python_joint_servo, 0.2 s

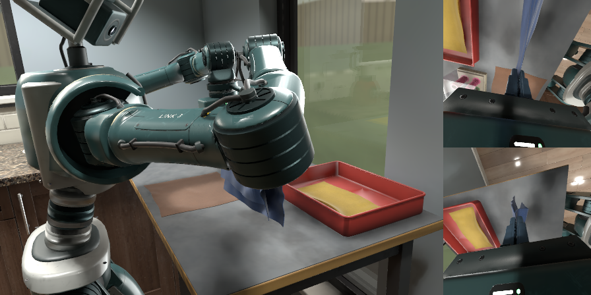R joints 101 68 -79 130 -75 102 -28, 333 -257 186, 4 0 -100, -100 -2 -4, 2. L joints 102 2 -82 102 101 -96 11, 328 -74 184, 5 0 -100, -100 -1 -5, 2. Torso joints 419. Base. Camera 10 -812 406, 36 89 -27, 92 -39 -6
right.servo_j([1.759, 1.194, -1.372, 2.267, -1.309, 1.788, -0.480])
right.gripper.move(0.002)
left.servo_j([1.788, 0.043, -1.437, 1.774, 1.762, -1.673, 0.196])
left.gripper.move(0.002)
torso.move(0.419)
base.move(0.000, 0.000, 0.000)

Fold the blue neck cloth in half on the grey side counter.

right.servo_j([1.766, 1.171, -1.365, 2.233, -1.309, 1.801, -0.488])
right.gripper.move(0.000)
left.servo_j([1.801, 0.044, -1.431, 1.744, 1.762, -1.689, 0.167])
left.gripper.move(0.000)
